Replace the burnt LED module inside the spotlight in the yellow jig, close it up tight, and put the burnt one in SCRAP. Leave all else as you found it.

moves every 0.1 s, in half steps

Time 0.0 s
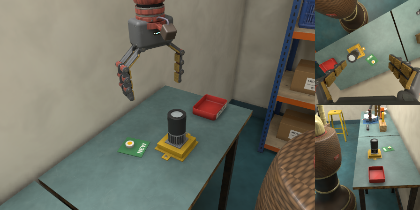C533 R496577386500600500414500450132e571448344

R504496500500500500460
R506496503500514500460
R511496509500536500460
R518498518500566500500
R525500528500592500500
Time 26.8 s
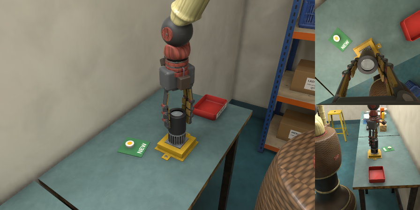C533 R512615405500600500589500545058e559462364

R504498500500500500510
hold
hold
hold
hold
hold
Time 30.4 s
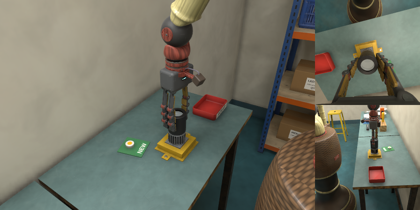C533 R512615405501600500428500430058e559462364

R502496500500476500490
R504496500500452502500
R504496500500424502500
R504496500500402500500
R504496500500392500500
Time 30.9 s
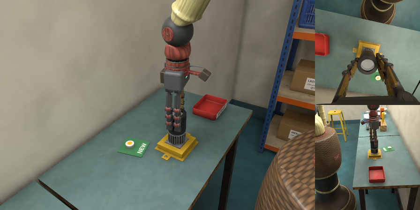C533 R512615405500600500472500404058e559462364

R504496500500390500500
R504496500500388500500
R504496500500388500500
R504496500500388500500
R504496500500388500500
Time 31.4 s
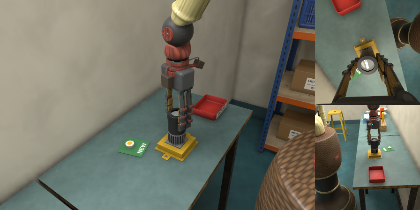C533 R512615406500600499566500425058e559462364

R504496500502388500500
R504496500502390500500
R504496500502390498500
R502496500500392498500
R502496500500410500500
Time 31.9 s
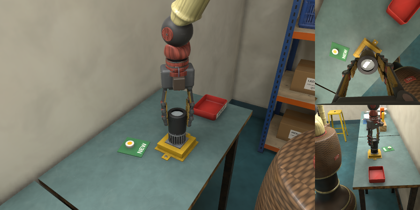C533 R512615405500600500599500515058e559462364

R502496500500434500500
R504494498500466500500
R502492500500488500500
R502492500
R502492500
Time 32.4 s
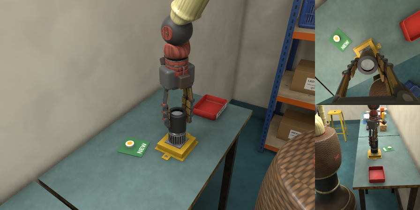C533 R512615406500600499589500545058e559461363

hold
hold
hold
R504484500
R504468500
R504444500
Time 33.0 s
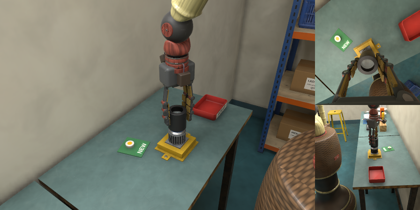C533 R512612406500600500590500545058e561460362

R504428498
R506422501500502500500
R517428508500506500500
R543450526500508500500
R571478543500510500500
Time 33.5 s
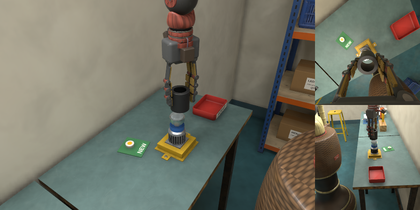C533 R516595408500600500591500541058e570453355

R586512549500512500500
R586538549500512498500
R577564544500512498500
R564580538502512498500
R551592529504512498500
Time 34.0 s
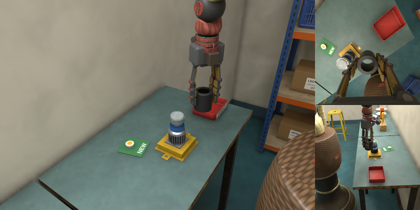C533 R535607420500600499595501531058e573457365

R538598520502512500500
R525594509502512500500
R515582505502512500500
R508562501502510500500
R504544498502508500500
